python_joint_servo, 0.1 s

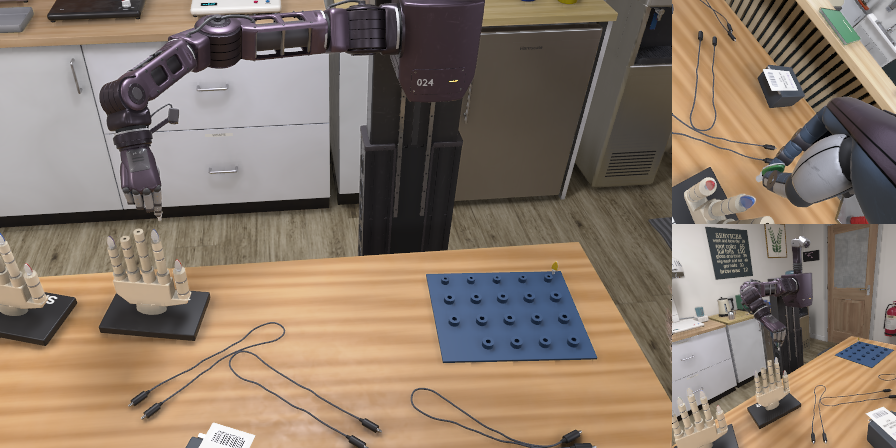R joints 117 79 -121 52 122 -64 -48, 453 -579 1146, -3 0 -100, 97 23 -3, 0, tips 14 31 104, 14 44 105, 6 37 55, -8 35 50, -18 34 45. Torso joints 793. Base. Camera 1410 -343 1877, -77 7 -63, 9 100 0
arm.servo_j([2.038, 1.383, -2.111, 0.910, 2.133, -1.114, -0.838])
arm.gripper.move(0.000)
arm.move_thumb(0.014, 0.031, 0.104)
arm.move_index(0.014, 0.044, 0.105)
arm.move_middle(0.006, 0.037, 0.055)
arm.move_ring(-0.008, 0.035, 0.050)
arm.move_little(-0.018, 0.034, 0.045)
torso.move(0.793)
base.move(0.000, 0.000, 0.000)

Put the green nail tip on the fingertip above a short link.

arm.servo_j([2.059, 1.409, -2.114, 0.895, 2.040, -1.053, -0.667])
arm.gripper.move(0.001)
arm.move_thumb(0.015, 0.037, 0.102)
arm.move_index(0.015, 0.038, 0.103)
arm.move_ring(-0.008, 0.035, 0.049)
